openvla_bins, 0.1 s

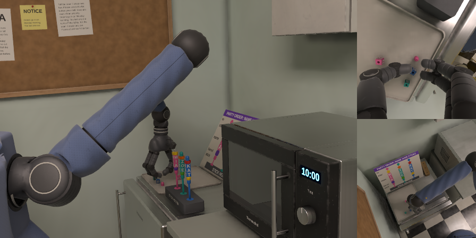R -74 239 1772, 0 99 15, -76 10 -64, 18, tips 0 -21 159, 15 19 160, -15 19 160. Base. Camera 597, -5 -98 -18

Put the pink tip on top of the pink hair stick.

128 133 128 128 128 128 30 128 128 128 128 128 128 128 128 128 128 128 128
